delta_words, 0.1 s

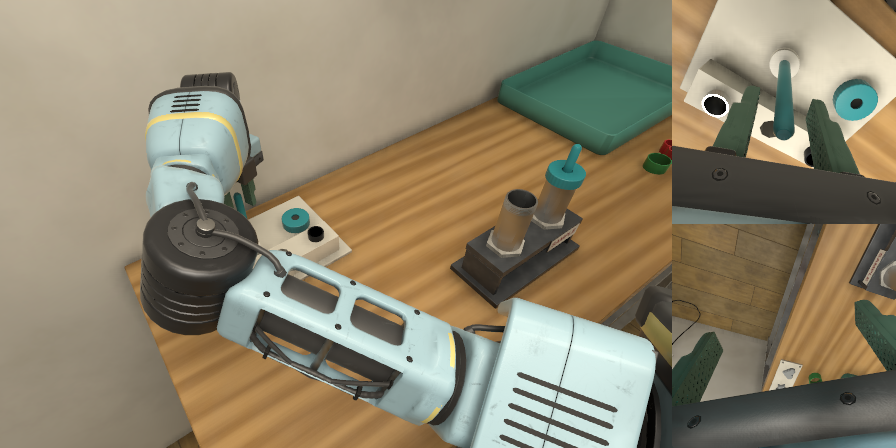R 533 243 372, 0 100 0, -91 0 42, 110. L -188 514 552, 0 100 -1, 55 1 83, 40. Base. Camera 643, -3 71 70, 100 4 0

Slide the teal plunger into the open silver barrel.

R right 0 L down 2 away 1 B500500500
